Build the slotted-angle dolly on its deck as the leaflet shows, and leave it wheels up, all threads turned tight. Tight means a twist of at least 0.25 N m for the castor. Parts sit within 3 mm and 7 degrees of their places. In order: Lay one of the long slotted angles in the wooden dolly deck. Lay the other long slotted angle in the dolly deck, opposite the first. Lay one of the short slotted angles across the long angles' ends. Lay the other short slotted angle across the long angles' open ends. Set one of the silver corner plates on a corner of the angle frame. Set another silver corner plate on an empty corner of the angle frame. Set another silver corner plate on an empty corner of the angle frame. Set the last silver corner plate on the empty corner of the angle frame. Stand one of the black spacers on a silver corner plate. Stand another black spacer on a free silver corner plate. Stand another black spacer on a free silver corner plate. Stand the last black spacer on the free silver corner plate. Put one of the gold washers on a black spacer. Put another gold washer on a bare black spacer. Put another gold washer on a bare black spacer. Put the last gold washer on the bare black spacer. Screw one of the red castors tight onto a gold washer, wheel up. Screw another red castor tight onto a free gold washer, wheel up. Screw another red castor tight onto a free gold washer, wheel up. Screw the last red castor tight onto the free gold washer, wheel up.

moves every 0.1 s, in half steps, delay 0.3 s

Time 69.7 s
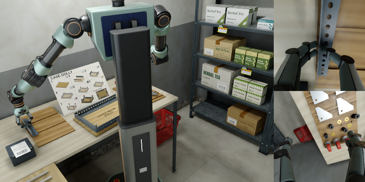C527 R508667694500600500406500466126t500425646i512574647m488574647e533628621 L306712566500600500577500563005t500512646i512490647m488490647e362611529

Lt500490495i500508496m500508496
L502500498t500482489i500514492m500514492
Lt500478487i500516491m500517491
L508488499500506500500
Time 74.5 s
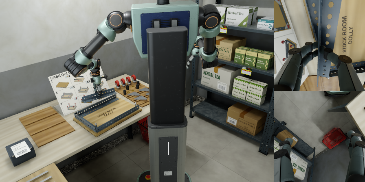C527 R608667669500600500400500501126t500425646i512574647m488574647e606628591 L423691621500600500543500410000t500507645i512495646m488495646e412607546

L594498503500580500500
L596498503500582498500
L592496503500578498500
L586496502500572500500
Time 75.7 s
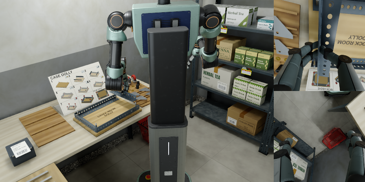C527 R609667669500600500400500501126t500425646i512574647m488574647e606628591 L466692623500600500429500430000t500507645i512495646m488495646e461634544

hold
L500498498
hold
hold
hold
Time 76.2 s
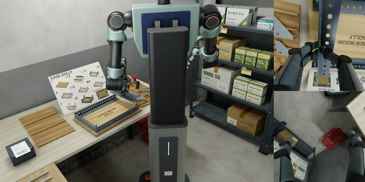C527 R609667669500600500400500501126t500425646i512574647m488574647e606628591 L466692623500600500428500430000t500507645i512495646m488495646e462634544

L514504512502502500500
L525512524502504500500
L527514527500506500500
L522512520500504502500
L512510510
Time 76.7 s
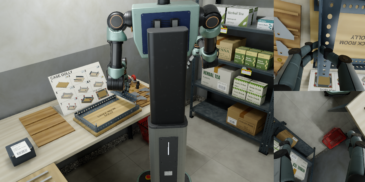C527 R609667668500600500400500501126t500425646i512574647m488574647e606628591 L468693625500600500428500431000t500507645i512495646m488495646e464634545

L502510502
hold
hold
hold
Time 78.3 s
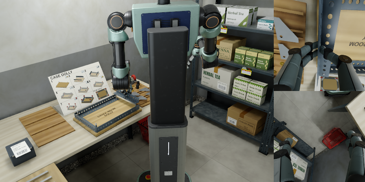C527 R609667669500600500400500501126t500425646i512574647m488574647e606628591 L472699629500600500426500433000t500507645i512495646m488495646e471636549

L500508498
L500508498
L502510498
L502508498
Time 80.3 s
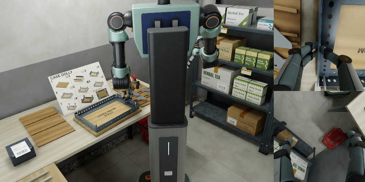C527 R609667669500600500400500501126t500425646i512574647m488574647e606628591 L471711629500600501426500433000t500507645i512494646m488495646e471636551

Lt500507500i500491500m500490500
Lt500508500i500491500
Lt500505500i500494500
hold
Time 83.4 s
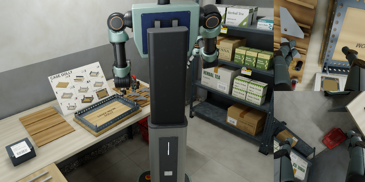C527 R609667668500600500400500501126t500425646i512574647m488574647e606628591 L474700638500600500437500422108t500563646i512439647m488439647e473636558

L523536569502466500500t500493500i500513493m500513494
L511544537502480500500t500492500i500511491m500512491
L501540508t500491500i500506493m500506493
L499524496t500491496m500503495
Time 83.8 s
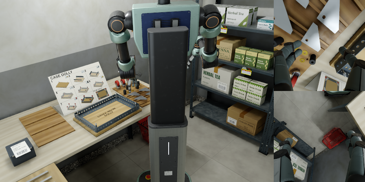C527 R609668669500600500400500501126t500425646i512574647m488574647e606628591 L483703664500600499474499403084t500555646i512454645m488453646e479631587

Lt500491493
Lt500494494i500501499m500501499
Lt500497503i500504499m500504499
Lt500501501i500500499m500499500
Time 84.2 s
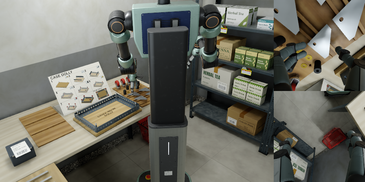C527 R609667669500600500400500501126t500425646i512574647m488574647e606628591 L483710667500600499480499402066t500546645i512463638m488463638e479630590

Lt500497497m500500499
L497502496t500494496i500502500m500502500
L497518496500502500500t500499496i500499501m500499501
L499534494t500500497m500499501
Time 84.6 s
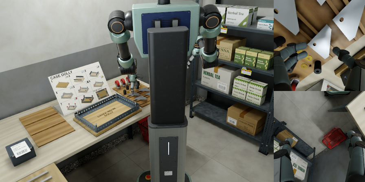C527 R609667669500600500400500501126t500425646i512574647m488574647e606628591 L484710666500600499479499402058t500540643i512465637m488465637e479630590

L499538496500502500500i500498500
L500530498i500499500
L500516498
hold
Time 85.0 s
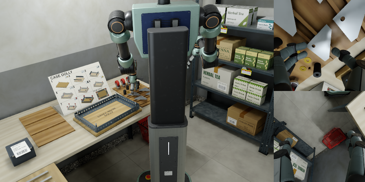C527 R609667669500600500400500501126t500425646i512574647m488574647e606628591 L483714666500600499478499402056t500537638i512464637m488464637e479630591

Li500498501
hold
Lt500497499i500503495m500503494
L499512496t500494495i500505495m500504493
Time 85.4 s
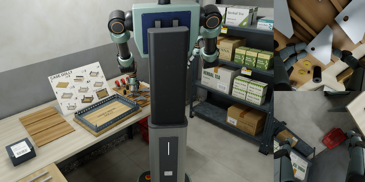C527 R609667668500600500400500501126t500425646i512574647m488574647e606628591 L483717666500600499478499402057t500538635i512464636m488464637e478629593

Lm500504494
Li500505498m500505498
hold
Lt500500504i500501500m500501500
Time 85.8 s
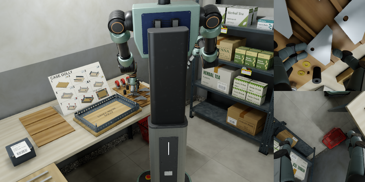C527 R609667668500600500400500501126t500425646i512574647m488574647e606628591 L483718666500600498478498402054t500537633i512467633m488466633e479629593

Lt500496503i500502499m500502499
Lt500493502i500503499m500503498
hold
Lt500492498i500506498m500506498
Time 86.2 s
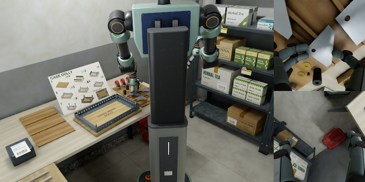C527 R609667669500600500400500501126t500425646i512574647m488574647e606628591 L483718666500600499478499402050t500536631i512469631m488469631e479629593

hold
hold
hold
Lt500493499i500505499m500505499
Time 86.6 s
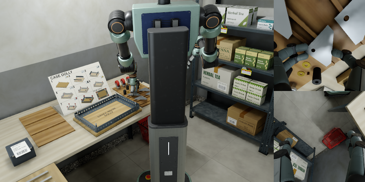C527 R609667668500600500400500501126t500425646i512574647m488574647e606628591 L483718666500600499478499402050t500535632i512468631m488468631e479629593

Lt500494499m500504499
L500502498t500495499i500504499
L500500498t500496499m500503499
L500494498i500503499
L500486498
L495464495502494500500
L486444488502484500500t500497499i500502500m500502500
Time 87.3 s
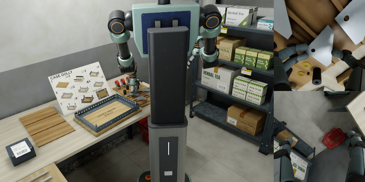C527 R609667669500600500400500501126t500425646i512574647m488574647e606628591 L483718666500600499478499402050t500535631i512469631m488469631e479629593

L460440469500458500500
L436448453500434500500
L427456448500424500500
L434460453500428500500
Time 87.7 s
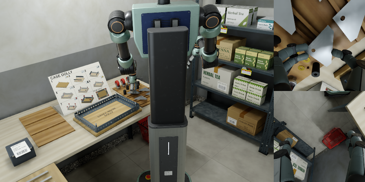C527 R609667669500600500400500501126t500425646i512574647m488574647e606628591 L482712665500600500483500401050t500535632i512469631m488469631e478631589

L448468463498444500500
L465478476498462500500
L483488487500480500500
hold
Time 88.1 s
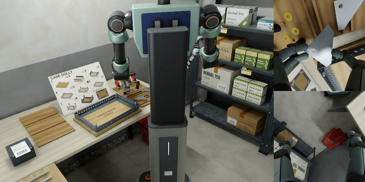C527 R609667668500600500400500501126t500425646i512574647m488574647e606628591 L467701654500600500537500407050t500535632i512469631m488469631e466635574

L500498498
hold
hold
hold
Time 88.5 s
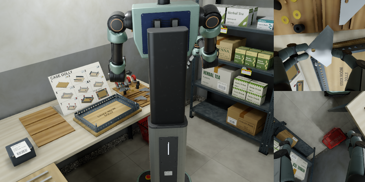C527 R609667669500600500400500501126t500425646i512574647m488574647e606628591 L464699652501600500549500413050t500535632i512469631m488469631e464635573

L500500498
L500500498
hold
hold
B498497504
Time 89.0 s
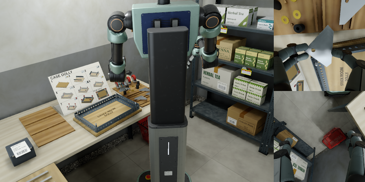C527 R609667669500600500400500501126t500425646i512574647m488574647e606628591 L464699652500600500549500413050t500535632i512469631m488469631e464635573

B494487515
L499498496 B488473531
B483461546
B479451557
B477446563
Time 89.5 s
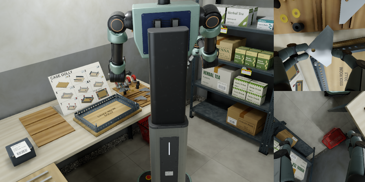C527 R607667670500600500400500498126t500425646i512574647m488574647e609628592 L463700649501600499551499414050t500535632i512469631m488469631e468635567

B476443567
B478447563
B481454555
B485464543
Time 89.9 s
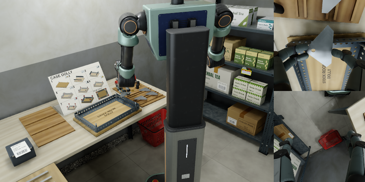C527 R607667671500600500401500484126t500425646i512574647m488574647e618628594 L467699630501600500563500422050t500535632i512469631m488469631e481635552

B491478527
B497492510
hold
hold
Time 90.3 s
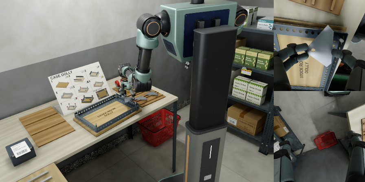C527 R605667674500600500405500468126t500425646i512574647m488574647e628627600 L474699610500600500575500434050t500535632i512469631m488469631e500635536

hold
hold
hold
hold
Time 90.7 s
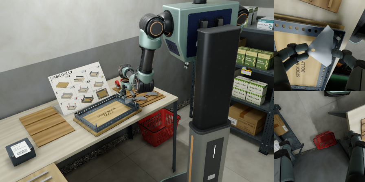C527 R603667675500600500406500466126t500425646i512574647m488574647e628628601 L473700609501600500576499435050t500535632i512469631m488469631e501635534

hold
hold
hold
L497498494500496500500
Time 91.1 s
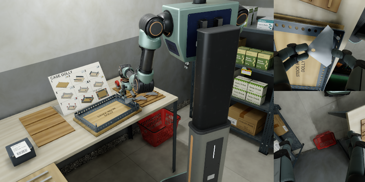C527 R605667674500600500406500466126t500425646i512574647m488574647e629628601 L475699609500600500576500435050t500535632i512469631m488469631e502635534

L485498476500476500500
L471498452500452500500
L455498433500432500500
L445498425500420500500
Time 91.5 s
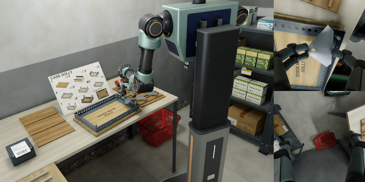C527 R604667674500600500406500466126t500425646i512574647m488574647e629628601 L474700608501600500577499436050t500535632i512469631m488469631e502635534

L440498419500414500500
L440498417500410500500
L444496419500410500500
L445496421500412500500
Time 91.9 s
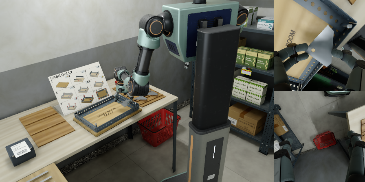C527 R604667674500600500406500466126t500425646i512574647m488574647e629628601 L465699596500600500597500475050t500535632i512469631m488469631e493633522

L444498419500412500500
L442498417500410500500
L442498419500410500500
L442498419498410500500
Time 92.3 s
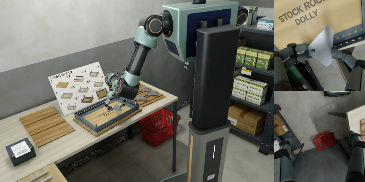C527 R604667674500600500406500466126t500425646i512574647m488574647e629628601 L453699579500600500592500539050t500535632i512469631m488469631e479626506

L447498424498418500500
L453498431500426500500
L469502451500448502500
L482506471500468502500
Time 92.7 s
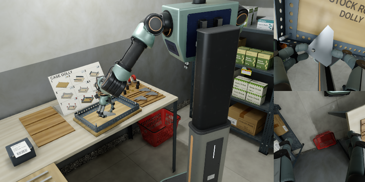C527 R604667674500600500406500466126t500425646i512574647m488574647e629628601 L441699563501600500550500586050t500535632i512469631m488469631e466612493

L493506485500484500500
hold
hold
L502496500
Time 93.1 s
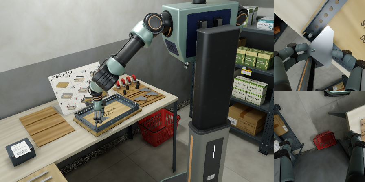C527 R604667674500600500406500466126t500425646i512574647m488574647e629628601 L433700552500600500512500599050t500535632i512469631m488469631e460602488

hold
hold
hold
L504496499
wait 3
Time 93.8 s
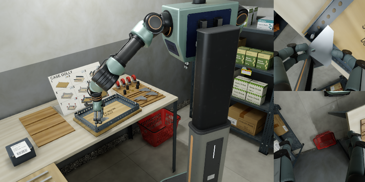C527 R604667674500600500406500466126t500425646i512574647m488574647e629628601 L432701551500600500509500600050t500535632i512469631m488469631e459602488

L486500499
L469502498500502502500
L467502496
L473500497
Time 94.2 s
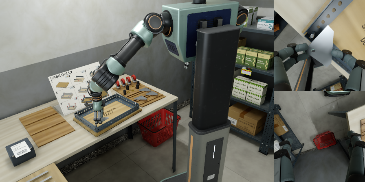C527 R604667674500600500406500466126t500425646i512574647m488574647e629628601 L431701551500600500509500600050t500535632i512469631m488469631e459602488

L486502499
L498504498
hold
hold
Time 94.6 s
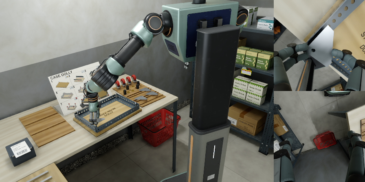C527 R604667674500600500406500466126t500425646i512574647m488574647e629628601 L426702551500600500510500599050t500535632i512469631m488469631e459602490

hold
L502498500
L502500500
L504504499
L504506499
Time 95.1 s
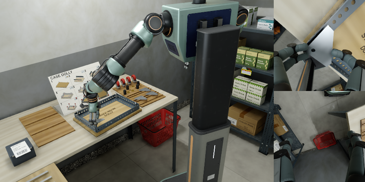C527 R604667674500600500406500466126t500425646i512574647m488574647e629628601 L426702551500600500510500599050t500535632i512469631m488469631e459603491

L502506500
L500506498
L502508498
L504508499
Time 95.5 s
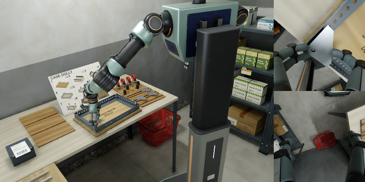C527 R604667674500600500406500466126t500425646i512574647m488574647e629628601 L426704551500600500510500599050t500535632i512469631m488469631e460605491

L502508500
L502508498
L502506498
hold
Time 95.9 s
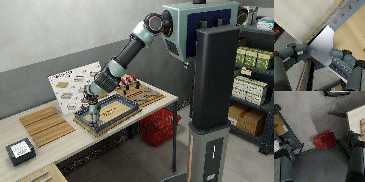C527 R604667674500600500406500466126t500425646i512574647m488574647e629628601 L426706551500600500510500599050t500535632i512469631m488469631e461607492

L502498500
hold
hold
L501496496500492500500t500498501
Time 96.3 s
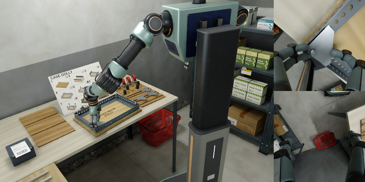C527 R604667674500600500406500466126t500425646i512574647m488574647e629628601 L426707551500600500510500599049t500535632i512469631m488469631e462608493

L499496492500484500500t500499501i500499502m500499502
L499496494500488500500t500502503i500496504m500496504
L501494496t500503503i500494505m500494505
L504492499i500494505
L502492502i500494504m500498502
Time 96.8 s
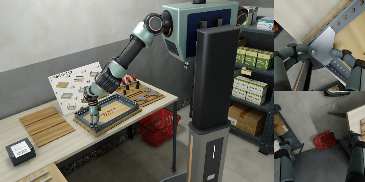C527 R604667674500600500406500466126t500425646i512574647m488574647e629628601 L425707550500600500504500600050t500535633i512469632m488469632e462608492

L502494502i500495503
L500496502i500498501
Li500501500
hold
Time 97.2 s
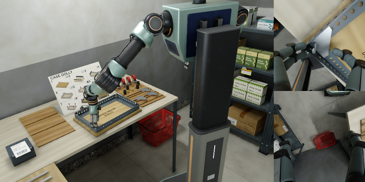C527 R604667674500600500406500466126t500425646i512574647m488574647e629628601 L425706550500600500503500600058t500538636i512463637m488463636e461607492

L504494499
L509476502500510500500
L516460509500526500500
L530466521500552500500
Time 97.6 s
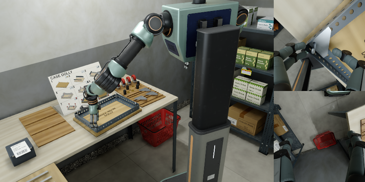C527 R604667674500600500406500466126t500425646i512574647m488574647e629628601 L425706551500600500503500600058t500538636i512463638m488463637e461607492

L545484532500576500500
L552494537500588500500
L552494539500590500500
L552494539500592500500
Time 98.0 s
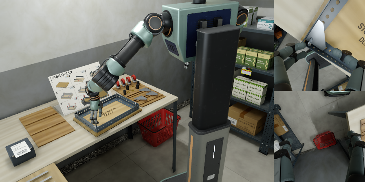C527 R604667674500600500406500466126t500425646i512574647m488574647e629628601 L430700554500600500530500596058t500538636i512463637m488463637e459603490

L552494539500592498500
L550494538500588498500
L544496530500578500500
L535496524502560500500
